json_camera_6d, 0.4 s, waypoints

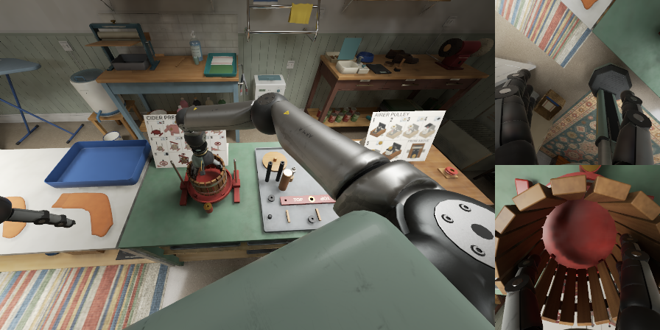R -188 35 789, 1 60 80, -97 20 -14, 122, tips 0 -66 148, 23 69 150, 0 74 147, -23 69 149. L -477 159 341, -17 70 69, 77 -35 54, 126, tips 0 76 145, 23 -74 147, 0 -74 147, -23 -74 147. Base. Head -24 52. Camera 1593, 1 -61 -79
{"right": {"position": [-0.188, 0.035, 0.789], "rotation": [0.242, 0.776, -0.583, -0.970, 0.200, -0.137], "gripper": 0.122, "thumb": [0.000, -0.066, 0.148], "index": [0.023, 0.069, 0.150], "middle": [0.000, 0.074, 0.147], "ring": [-0.023, 0.069, 0.149]}, "left": {"position": [-0.477, 0.159, 0.341], "rotation": [-0.617, -0.622, 0.482, 0.769, -0.347, 0.537], "gripper": 0.126, "thumb": [0.000, 0.076, 0.145], "index": [0.023, -0.074, 0.147], "middle": [0.000, -0.074, 0.147], "ring": [-0.023, -0.074, 0.147]}, "base": [0.000, 0.000, 0.000], "head": [-0.418, 0.907]}

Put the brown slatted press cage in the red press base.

{"right": {"position": [-0.188, 0.044, 0.794], "rotation": [0.242, 0.775, -0.584, -0.970, 0.199, -0.139], "gripper": 0.126, "thumb": [0.000, -0.107, 0.122], "index": [0.023, 0.106, 0.125], "middle": [0.000, 0.073, 0.146], "ring": [-0.023, 0.108, 0.123]}, "left": {"position": [-0.477, 0.159, 0.341], "rotation": [-0.617, -0.622, 0.482, 0.769, -0.346, 0.537], "gripper": 0.126, "thumb": [0.000, 0.076, 0.145], "index": [0.023, -0.074, 0.147], "middle": [0.000, -0.074, 0.147], "ring": [-0.023, -0.074, 0.147]}, "base": [0.000, 0.000, 0.000], "head": [-0.418, 0.906]}
